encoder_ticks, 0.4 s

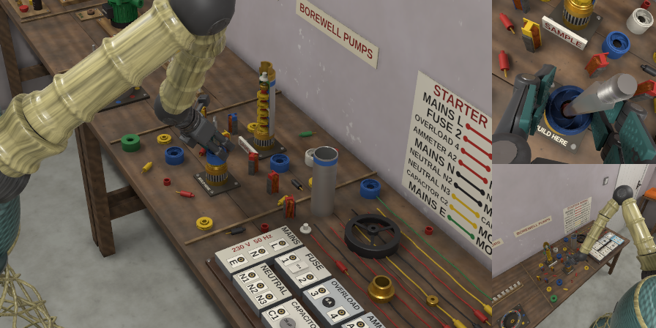R joints 134 29 22 131 -142 -42 123, 682 -195 116, 61 1 -79, 1 -100 0, 51. Torso joints 639. Base. Camera -387 -1409 1248, 56 58 -59, 72 -70 -1
3576,2375,2294,3543,436,1574,3447,51,639,0,0,2048

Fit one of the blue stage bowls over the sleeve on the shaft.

3557,2376,2295,3540,415,1566,3459,41,638,0,0,2048
